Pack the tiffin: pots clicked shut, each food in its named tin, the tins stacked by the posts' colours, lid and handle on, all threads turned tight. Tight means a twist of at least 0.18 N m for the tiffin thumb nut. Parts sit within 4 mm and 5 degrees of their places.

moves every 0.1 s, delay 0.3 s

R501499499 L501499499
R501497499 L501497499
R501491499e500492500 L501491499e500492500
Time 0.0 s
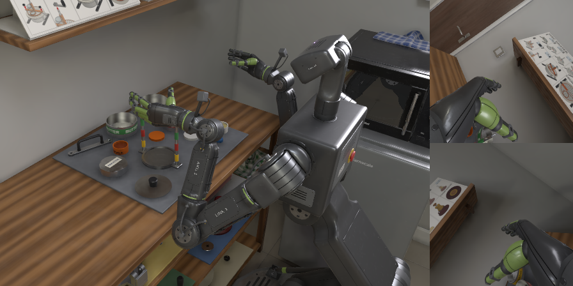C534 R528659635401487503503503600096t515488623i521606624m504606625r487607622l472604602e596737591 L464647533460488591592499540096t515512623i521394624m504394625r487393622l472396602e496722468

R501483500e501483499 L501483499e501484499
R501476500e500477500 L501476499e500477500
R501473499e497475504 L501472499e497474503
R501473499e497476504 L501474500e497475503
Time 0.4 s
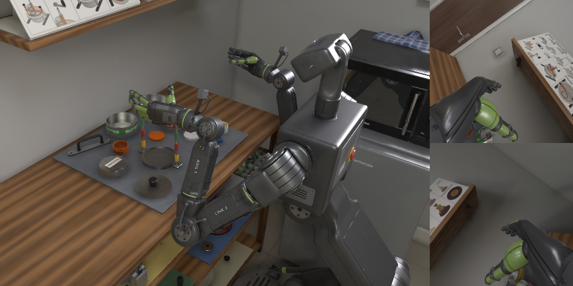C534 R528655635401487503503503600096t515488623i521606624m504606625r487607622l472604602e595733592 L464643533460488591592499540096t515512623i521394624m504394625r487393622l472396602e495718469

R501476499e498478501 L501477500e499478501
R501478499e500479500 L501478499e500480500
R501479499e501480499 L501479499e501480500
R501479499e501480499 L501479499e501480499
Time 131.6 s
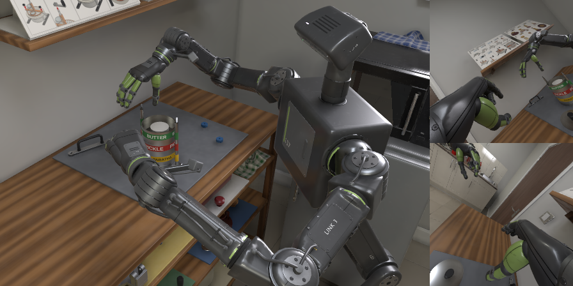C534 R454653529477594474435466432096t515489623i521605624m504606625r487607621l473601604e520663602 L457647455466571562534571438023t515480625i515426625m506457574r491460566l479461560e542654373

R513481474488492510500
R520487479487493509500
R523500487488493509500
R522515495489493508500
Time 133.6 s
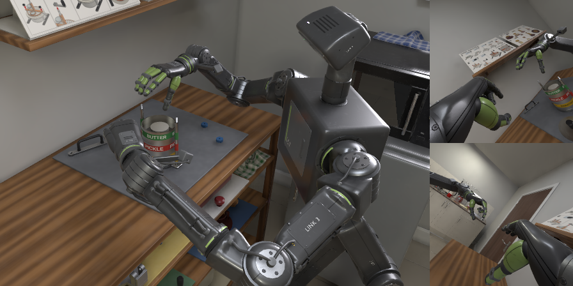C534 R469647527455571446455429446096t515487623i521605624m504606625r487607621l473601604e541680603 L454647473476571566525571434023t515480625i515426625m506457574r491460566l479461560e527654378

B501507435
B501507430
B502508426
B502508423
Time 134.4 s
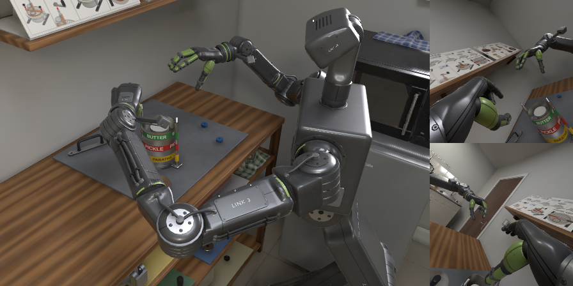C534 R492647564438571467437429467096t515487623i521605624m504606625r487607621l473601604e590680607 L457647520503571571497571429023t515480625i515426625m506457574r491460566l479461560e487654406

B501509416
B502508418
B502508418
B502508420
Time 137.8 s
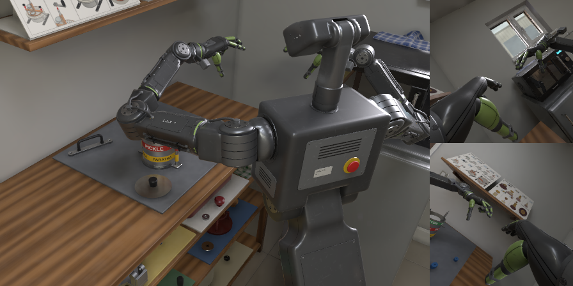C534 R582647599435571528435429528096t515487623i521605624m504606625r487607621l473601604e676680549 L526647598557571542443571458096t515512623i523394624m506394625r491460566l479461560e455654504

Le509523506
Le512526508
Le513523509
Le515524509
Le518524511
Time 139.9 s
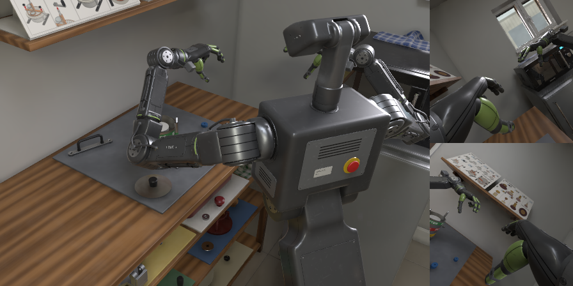C534 R582647599435571528435429528096t515487623i521605624m504606625r487607621l473601604e676680549 L506651583551578537449562440065t515495625i524417625m506415626r491460566l479461560e458678494

L466518463488491498500t501489498i499509499m500510498r499499498l500500498
L466520463487491498500t500496499i500503499m500503499r499499500l500499500
L468521463487491497500t501483497i499507499m500508498r500499499l500499498
L469522463487490496500t500504501i501495501m500497501r500500502l500500501
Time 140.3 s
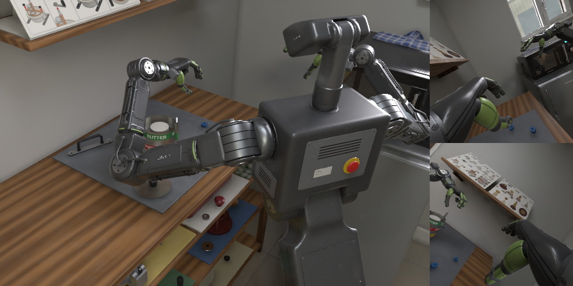C534 R582647599435571528435429528096t515487623i521605624m504606625r487607621l473601604e676680549 L490659568549582529459551424049t515486625i524423625m506421626r491460565l479461559e452677474

L471524463487490496500
L472526464487490495500m500495501
L472529464487490495500
L474532465487490494500
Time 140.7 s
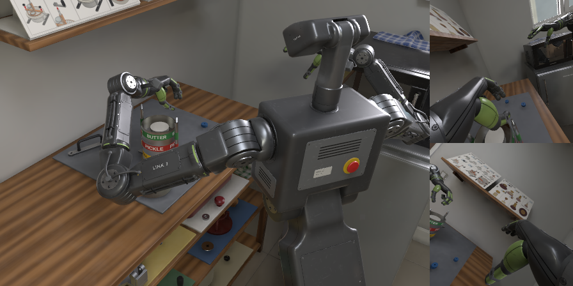C534 R582647598435571528435429528096t515487623i521605624m504606625r487607621l473601604e676680549 L475669551549584521475537411036t515477624i523426625m506426625r490460565l479461559e450673452

L475534467488490493500
L477538469488490493500
L480542471489490493500
L484545476490491493500
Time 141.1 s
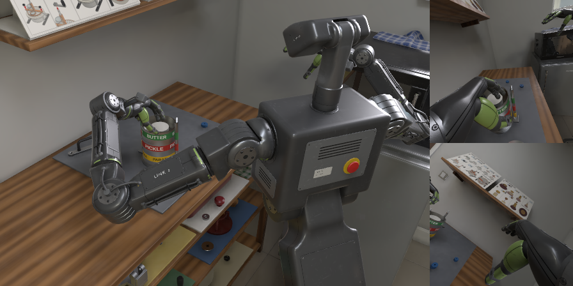C534 R582647598435571528435429528096t515487623i521605624m504606625r487607621l473601604e676680549 L463682536554583513492521403046t515484625i524423626m506423625r490460566l478461559e454674437

L488547481491492494500
L493542488494495496500
L497534495496497498500
L499518499
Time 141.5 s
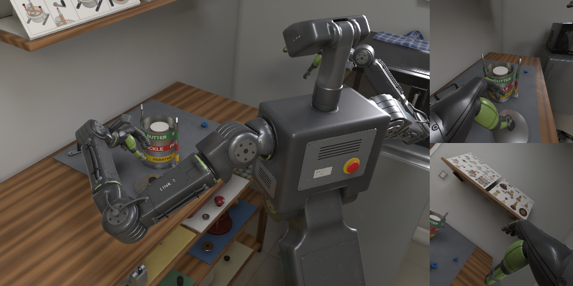C534 R582647598435571528435429528096t515487623i521605624m504606625r487607621l473601604e676680549 L455700524562578509507505400046t515484625i524423626m506423625r490460566l478461559e460681431

L500505500
hold
hold
hold
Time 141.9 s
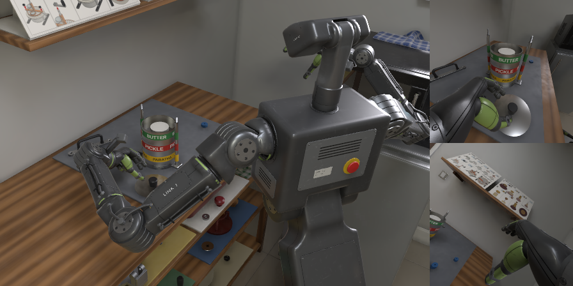C534 R582647598435571528435429528096t515487623i521605624m504606625r487607621l473601604e676680549 L454713522564577507512500401046t515484625i524423626m506423625r490460566l478461559e462684431

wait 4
L507508501
L514518503
L516520503500499499500e508508497
L514516502t500493500i500507500m500506500
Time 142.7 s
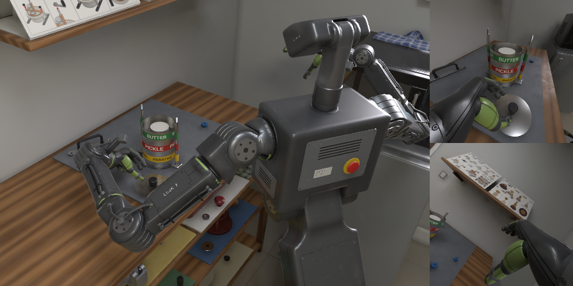C534 R582647598435571528435429528096t515487623i521605624m504606625r487607621l473601604e676680549 L454713522563577507512500401046t515484625i524423626m506423625r490460566l478461559e463684431

L511511500t500487500i500513500m500512500
L507507500t500487500i500513500m500512500
Lt500488500i499512500m500512500
Lt500495498i499504498m500501499
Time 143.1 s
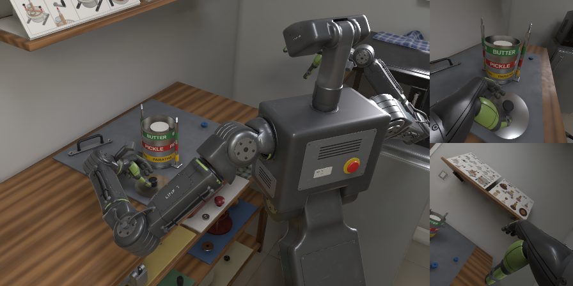C534 R582647598435571528435429528096t515487623i521605624m504606625r487607621l473601604e676680549 L460721524564576508512500401040t515480625i524426626m506426625r490460566l478461559e466688429

Lt501482494i498510496m500505497r500500497l500500498
Lt503470487i497516493m499510494l501500497
Lt504467486i497518494m499512494r500500497
Lt504470488i497519494m499513495r500500497l501499497
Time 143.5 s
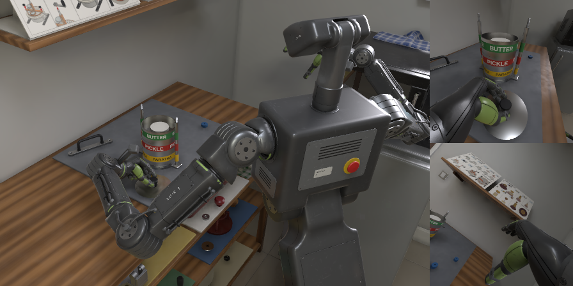C534 R582647598435571528435429528096t515487623i521605624m504606625r487607621l473601604e676680549 L461722524564576508512500401023t515472624i524433626m506436624r490460566l478461559e466688429

Lt504478493i498516496m500510497r500500497
L501496499r500500497l500500498
L501492499i498516495r500500497l500500498
L501487500m500509496l500500498
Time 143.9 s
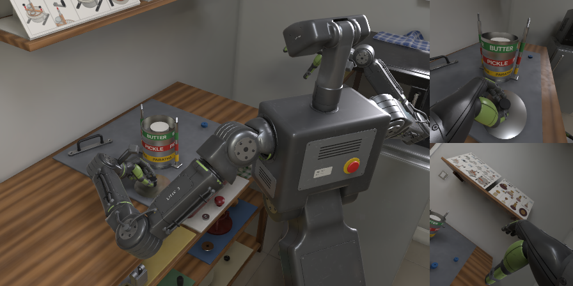C534 R582647598435571528435429528096t515487623i521605624m504606625r487607621l473601604e676680549 L461722524564576508512500401021t514470624i524433626m505436624r490460562l479460556e466688429

L500483500t504477492r500499497l500499498
L500480499t505475491i498516495m500509496l500499498
L501480499t505471489i497518494m500511495
L501487500t506468487i497520493m500512494r500499499l500499499
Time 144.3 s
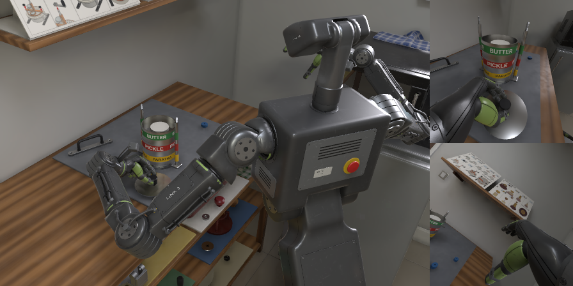C534 R582647598435571528435429528096t515487623i521605624m504606625r487607621l473601604e676680549 L461719524564576508512500401021t514471624i524434626m506436625r490460559l479460553e465686429

Lt506467486m499513494l500499499
Lr500499499
L501499499r499499499
L500497499
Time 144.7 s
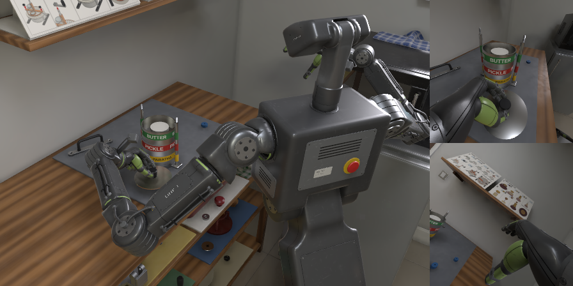C534 R582647598435571528435429528096t515487623i521605624m504606625r487607621l473601604e676680549 L461712524564576508512500401021t514471624i525434626m506436625r490459557l478459551e464684429

L497487499
L493475499i496521492r500499500
L486465500
L480459502
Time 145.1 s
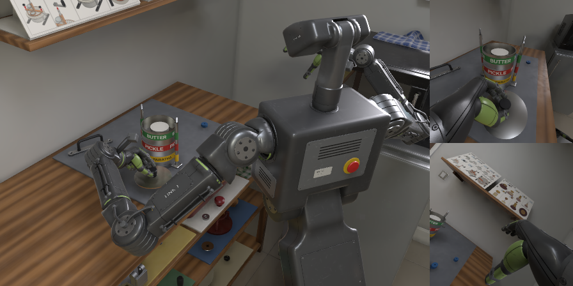C534 R582647598435571528435429528096t515487623i521605624m504606625r487607621l473601604e676680549 L461712523564576508512500401020t514470624i525434626m505437625r490458556l478458551e463684429

L479456508500500501500
L482456515e476467516
L488457523
L495460529
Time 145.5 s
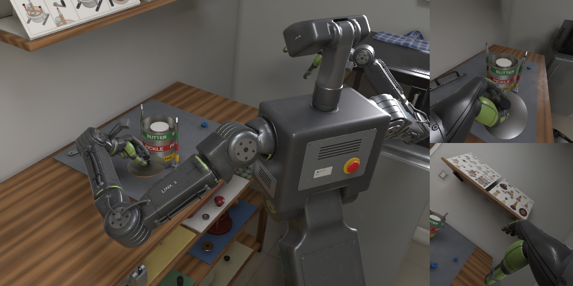C534 R582647598435571528435429528096t515487623i521605624m504606625r487607621l473601604e676680549 L454696524564577508512500401020t514470624i524434626m505437625r490457556l478458551e457676433

L501468529e484469522
L505476526500499501500e492494524
L508481527e496514533
L512482532e497516539
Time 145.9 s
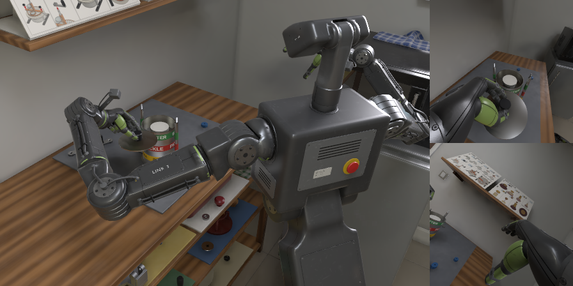C534 R582647598435571528435429528096t515487623i521605624m504606625r487607621l473601604e676680549 L449679535563577507512499401020t514470624i524434626m505437625r490457556l478458551e448660441

L516484535e498512540
L516488530
L513493522
L508496511
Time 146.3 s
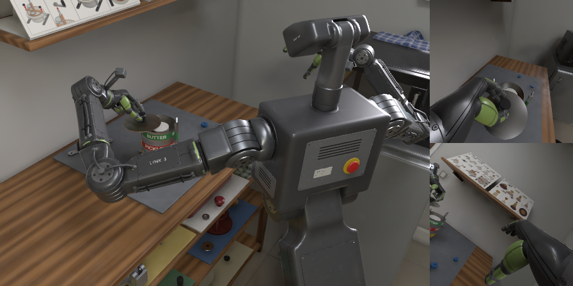C534 R582647598435571528435429528096t515487623i521605624m504606625r487607621l473601604e676680549 L453671548563577507512499401020t514470624i524434626m505437625r490457556l478458551e446665457

hold
hold
Lt507468486i496522491m501513494
hold
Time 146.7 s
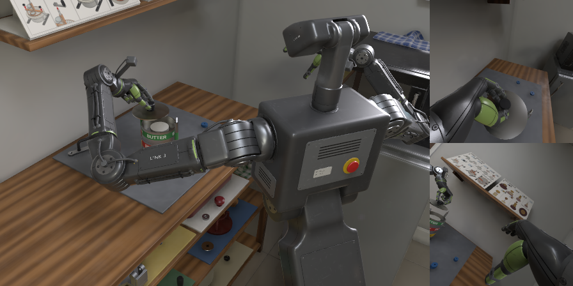C534 R582647599435571528435429528096t515487623i521605624m504606625r487607621l473601604e676680549 L458669556563578507512499401020t514470624i524434626m505437625r490457556l478458551e446666463

hold
L506499508
L511502515
L512511518
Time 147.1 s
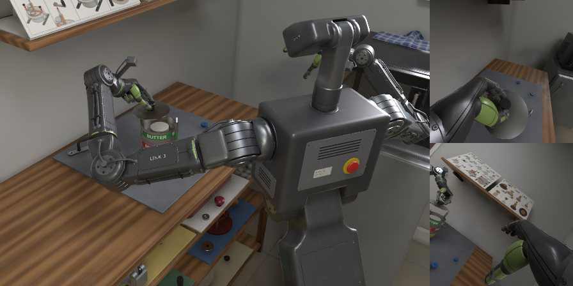C534 R582647598435571528435429528096t515487623i521605624m504606625r487607621l473601604e676680549 L457669556563578507512499401020t516470624i524433626m506437625r490457556l478458551e446666463

L511521516
L507523509
L503521501
L501511498t504468487
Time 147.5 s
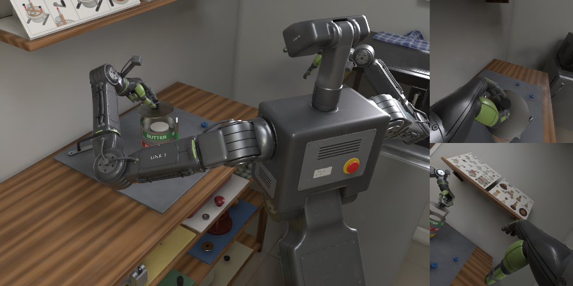C534 R582647599435571528435429528096t515487623i521605624m504606625r487607621l473601604e676680549 L461673563563578507512499401020t516470624i523433626m506437625r490457556l478458551e448670469

L501503498
hold
hold
L501503499501500504500
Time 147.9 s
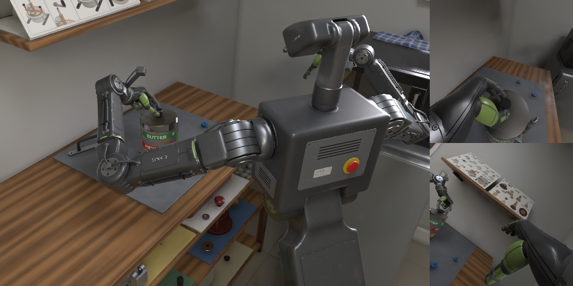C534 R582647598435571528435429528096t515487623i521605624m504606625r487607621l473601604e676680549 L463680564563577507512499401020t516470624i523433626m506437625r490457556l478458551e449672468

L502508499502500507500
L502508498502500506500
L501506498502500504500
L500505499t503468486i497522492m499512494
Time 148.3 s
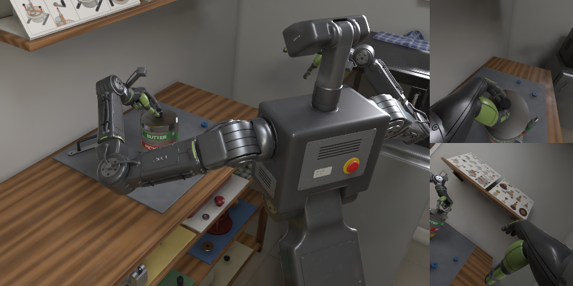C534 R582647599435571528435429528096t515487623i521605624m504606625r487607621l473601604e676680549 L463682564560580508512501401020t516470624i523433626m506437625r490457556l478458551e449673467

L501504499500500500500
L501502499
L501501499t503476491i498517495m500509496
Lt501492498i500506499m500503499
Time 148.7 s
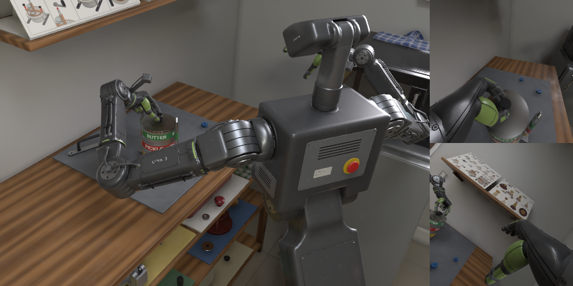C534 R582647598435571528435429528096t515487623i521605624m504606625r487607621l473601604e676680549 L463685564556582510512503401020t515470624i523433626m506437624r490457556l478458551e449673465

Lt500501500i500499500m500499500
Lt500503500i500497500m500497500
Lt500505500i499495500m500494500
Lt500509500i500492499m500490500r500502503l501502504
Lt500507500i500496499m501493500r500503504l500501503
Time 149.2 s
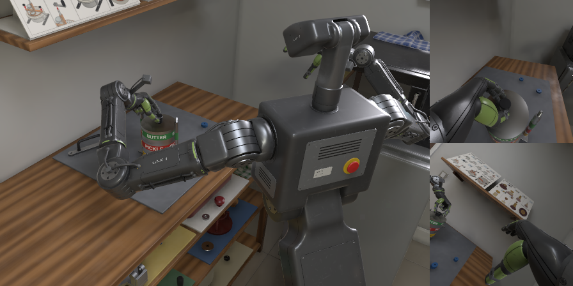C534 R582647598435571528435429528096t515487623i521605624m504606625r487607621l473601604e676680549 L463686564556582510512503401024t515472624i523431626m505435624r490457556l478458551e449674465

Lt500504500r500501505l501502506
Li500501500m501499501r500501503l500501503
Ll500500503
Lr500500502l500500502
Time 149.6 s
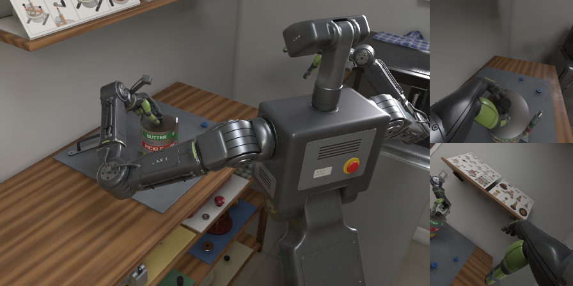C534 R582647599435571528435429528096t515487623i521605624m504606625r487607621l473601604e676680549 L463686564556582509512503401039t515480624i523425625m506427625r490459559l478460554e449674465

Lr500500502
Lr500500502
L500498499r500500502l501500501
L500493499r500500502
L501487499r500500502
L501480499l500501501
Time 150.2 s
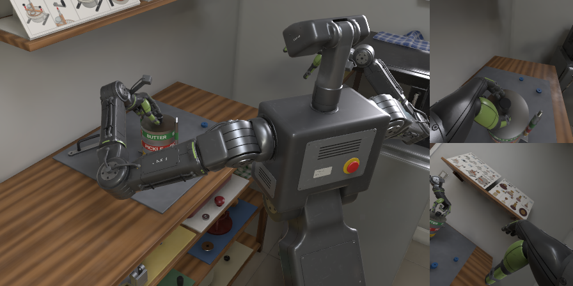C534 R582647599435571528435429528096t515487623i521605624m504606625r487607621l473601604e676680549 L463686564556582509512503401039t515480624i523426625m507426625r490460564l478460558e449674465

L500476498501499500500t500497500i501504500m500503500
L497479492506495501500t501492499i500504500m500504499r500500499l501500500
L493487486512492502500t500497500i500503500m500503500r500500501l501500500
L488495485515490503500t501490498i499505499m499506498r500500499l500500499
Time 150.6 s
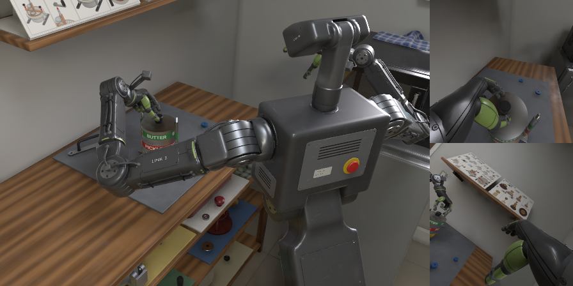C534 R582647599435571528435429528096t515487623i521605624m504606625r487607621l473601604e676680549 L463679564556582510513504401038t515480624i523427625m507427625r490460566l478461560e448671466

L485500488515490503500t499502501i501500500m499500500r500500501l500500501
L483503492514490503500i500499500m500499500l500500501
L483504496514489503500l500500501
L483504498514489504500t500502500e511513479
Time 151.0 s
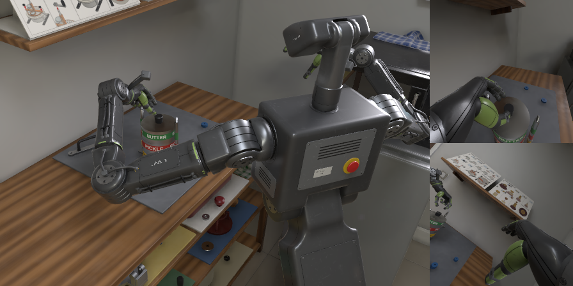C534 R582647598435571528435429528096t515487623i521605624m504606625r487607621l473601604e676680549 L457676559550580534526524406025t516472623i523432625m506432624r490460566l479461559e448669450

L482505498515489504500l500500499e513518484
L481505498514489504500
L481506499514489505500
L479506501513489507500
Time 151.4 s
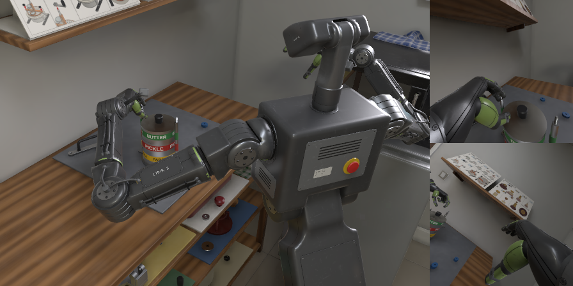C534 R582647599435571528435429528096t515487623i521605624m504606625r487607621l473601604e676680549 L450677559540573555537542417032t515477624i523430625m506430625r490460566l478461560e453674440

L476508503512489508500
L473508505511489508500
L471510507509488509500
L465512510502489511500
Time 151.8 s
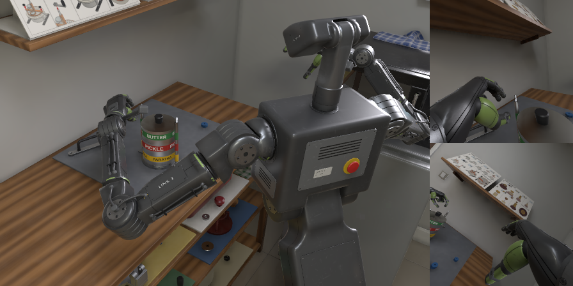C534 R582647598435571528435429528096t515487623i521605624m504606625r487607621l473601604e676680549 L440680560523563574545561435032t515477624i523430625m506430625r490460566l478461559e460685439

L461513513494491511500
L464512513488492509500
L470512512484493506500
L476511510483494504500
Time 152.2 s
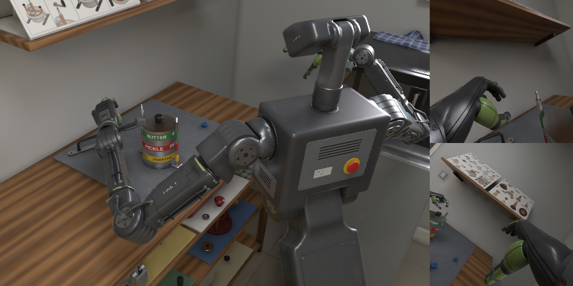C534 R582647598435571528435429528096t515487623i521605624m504606625r487607621l473601604e676680549 L425685565501559581545572447032t515477624i523430625m506430625r490460566l478461559e461689446

L479511509483494503500
L482512509483493502500
L483513509483493501500
L485516508483493501500
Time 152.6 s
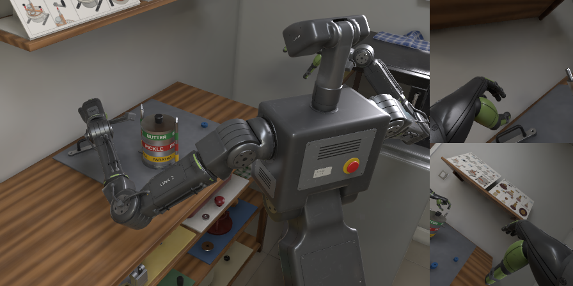C534 R582647599435571528435429528096t515487623i521605624m504606625r487607621l473601604e676680549 L411691570489575565544562435032t515477624i523430625m506430625r490460566l478461559e457688457

L487519507484492501500
L491522505486492500500
L495523504488493500500
L498515502493496500500
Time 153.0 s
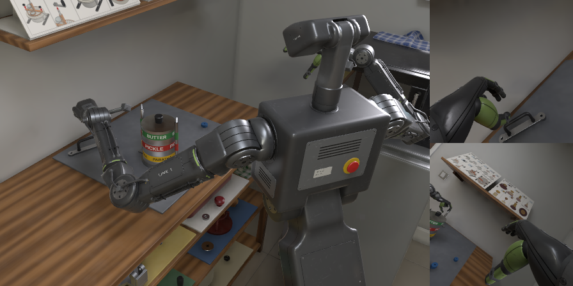C534 R582647599435571528435429528096t515487623i521605624m504606625r487607621l473601604e676680549 L404699573482589542550545426032t515477624i523430625m506430625r490460566l478461559e456686470

hold
hold
hold
hold
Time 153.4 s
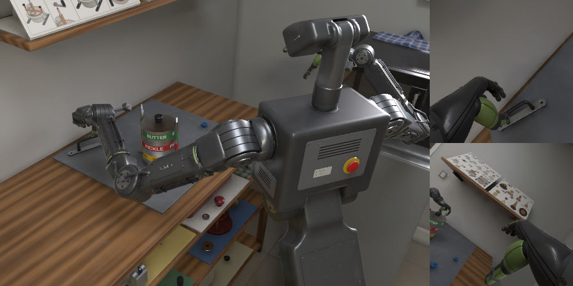C534 R582647599435571528435429528096t515487623i521605624m504606625r487607621l473601604e676680549 L401708574480594527557534425032t515477624i523430625m506430625r490460566l478461559e457686475

hold
L499508501500501500500
L498517504
L497521505500501500500
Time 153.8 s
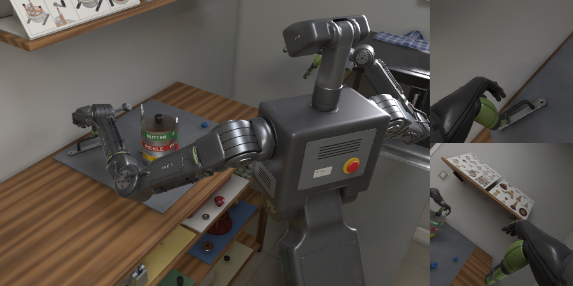C534 R582647599435571528435429528096t515487623i521605624m504606625r487607621l473601604e676680549 L402708574480594527557534425032t515477624i523430625m506430625r490460566l478461559e457686475

L497519505t500495500i500505500m500505500
L498513503t500489500i500511500m500511500
L499507501t500489500i500511500m500511500
L499502500t500497500i500503500m500501500
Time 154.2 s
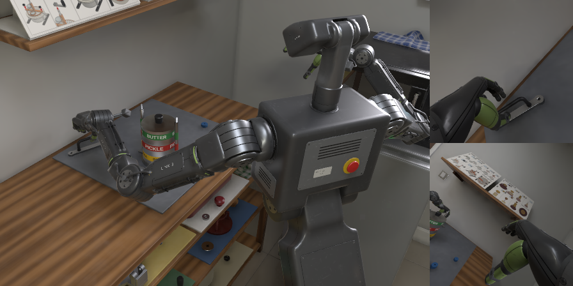C534 R582647599435571528435429528096t515487623i521605624m504606625r487607621l473601604e676680549 L400716576480594527555534424030t515476624i523431625m506431625r490460566l478461559e459688478

Lt500495498i500502499m500502499r500500499
Lt500497500i500503500m500503500
Lt500498500
Lt500499501
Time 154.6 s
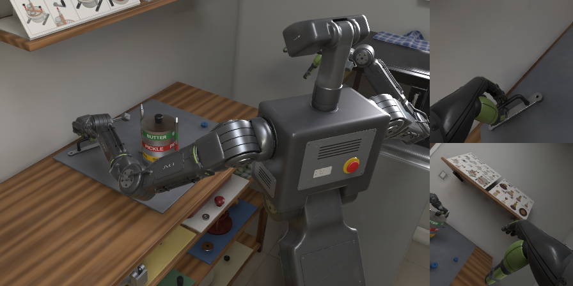C534 R582647598435571528435429528096t515487623i521605624m504606625r487607621l473601604e676680549 L400718577480594527555534424013t515467624i523439625m506438625r490460566l478461559e459688479

Lt500498499i500500499m500500499
L501498499t501491497i499503498m500503498r500499498l501499498
L501496499t502485495i499506498m499506497r500500497
L501491499i499506498r500500497l501500497
L500485499t501487495i499507498m499507497r500500497l500500498
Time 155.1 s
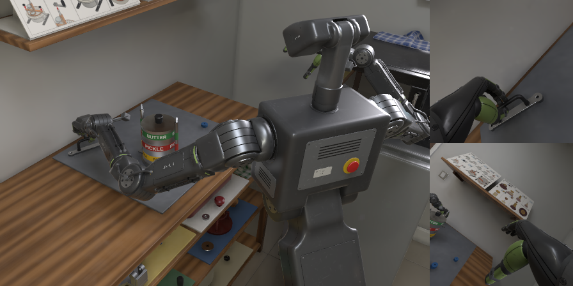C534 R582647599435571528435429528096t515487623i521605624m504606625r487607621l473601604e676680549 L400718577480594527556534424007t515464624i523442625m506442624r490460565l479461559e459688479

L500482499t501487495i499508497r500500497l500500498
L501479499r500500497l500500498
L502479499r500500497l501499498
L501486499i499507498l500499498
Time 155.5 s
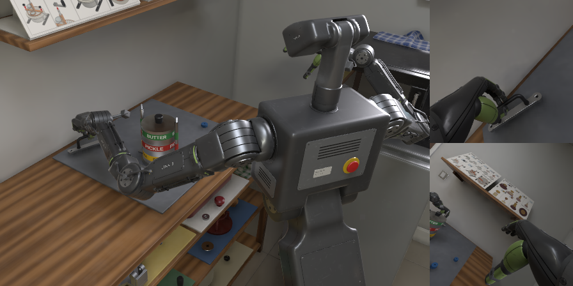C534 R582647599435571528435429528096t515487623i521605624m504606625r487607621l473601604e676680549 L400713577480594527556534424005t515463623i523442625m506443624r490460561l479460555e458687479

Lr500499497l500499498
hold
Lt501486495l500499498
L501496498500501500500r499499499
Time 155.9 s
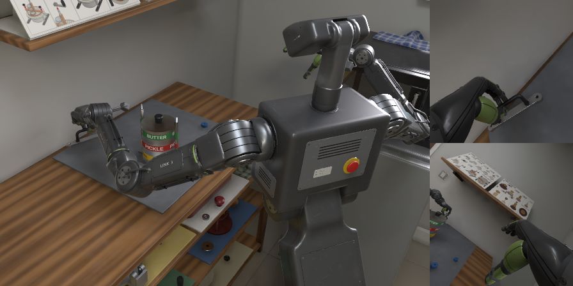C534 R582647599435571528435429528096t515487623i521605624m504606625r487607621l473601604e676680549 L400708577480594527555534424005t515463623i524443625m506443624r490459558l479459553e457685479

L502486495500503500500
L504474490500507500500
L509464482500512500500r500498499
L515460475500515499500
